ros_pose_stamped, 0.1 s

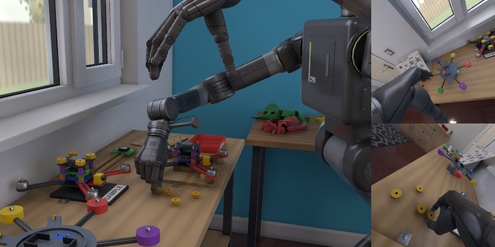R 504 -16 776, 0 0 -100, 33 95 0, 10, tips 15 29 124, 15 63 125, 7 45 63, -10 43 56, -22 42 51. L 450 386 1136, 0 0 -100, -100 0 0, 96, tips 15 12 123, 21 -106 124, 4 -106 125, -13 -107 122, -28 -104 102. Camera 509 978 1194, -8 -97 -23, -100 8 2
right_pose: {position: {x: 0.5039, y: -0.0159, z: 0.7763}, orientation: {x: -0.165, y: -0.986, z: 0.000, w: 0.001}}
right_gripper: {position: 0.0101}
right_thumb: {thumb_x: 0.0150, thumb_y: 0.0291, thumb_z: 0.1241}
right_index: {index_x: 0.0151, index_y: 0.0633, index_z: 0.1253}
right_middle: {middle_x: 0.0069, middle_y: 0.0451, middle_z: 0.0628}
right_ring: {ring_x: -0.0101, ring_y: 0.0434, ring_z: 0.0557}
right_little: {little_x: -0.0219, little_y: 0.0419, little_z: 0.0512}
left_pose: {position: {x: 0.4495, y: 0.3864, z: 1.1358}, orientation: {x: 0.707, y: -0.707, z: -0.001, w: 0.001}}
left_gripper: {position: 0.0960}
left_thumb: {thumb_x: 0.0151, thumb_y: 0.0120, thumb_z: 0.1231}
left_index: {index_x: 0.0211, index_y: -0.1057, index_z: 0.1242}
left_middle: {middle_x: 0.0040, middle_y: -0.1062, middle_z: 0.1253}
left_ring: {ring_x: -0.0125, ring_y: -0.1069, ring_z: 0.1216}
left_little: {little_x: -0.0281, little_y: -0.1044, little_z: 0.1022}

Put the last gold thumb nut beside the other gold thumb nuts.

right_pose: {position: {x: 0.5042, y: -0.0160, z: 0.7817}, orientation: {x: -0.168, y: -0.986, z: 0.001, w: 0.001}}
right_gripper: {position: 0.0117}
right_thumb: {thumb_x: 0.0150, thumb_y: 0.0276, thumb_z: 0.1241}
right_index: {index_x: 0.0152, index_y: 0.0648, index_z: 0.1253}
right_ring: {ring_x: -0.0102, ring_y: 0.0437, ring_z: 0.0554}
right_little: {little_x: -0.0213, little_y: 0.0412, little_z: 0.0514}
left_pose: {position: {x: 0.4496, y: 0.3864, z: 1.1358}, orientation: {x: 0.707, y: -0.707, z: 0.000, w: 0.001}}
